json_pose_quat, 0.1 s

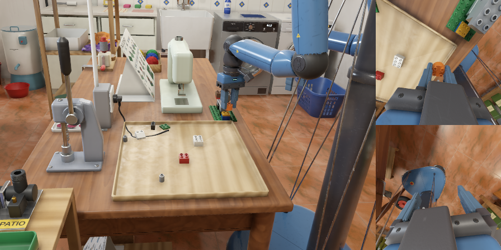R 253 -222 882, 0 0 -100, 0 -100 0, 94. L 294 180 876, 0 0 -100, -31 -95 0, 30. Base. Camera -458 1115 1353, 65 -63 -43, -68 -73 4
{"right": {"position": [0.253, -0.222, 0.882], "rotation": [0.000, 1.000, 0.000, 0.000], "gripper": 0.094}, "left": {"position": [0.294, 0.180, 0.876], "rotation": [0.001, -0.988, 0.156, 0.000], "gripper": 0.030}, "base": [0.000, 0.000, 0.000]}

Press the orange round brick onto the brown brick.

{"left": {"position": [0.336, 0.141, 0.898], "rotation": [0.001, -0.978, 0.208, 0.000], "gripper": 0.020}}
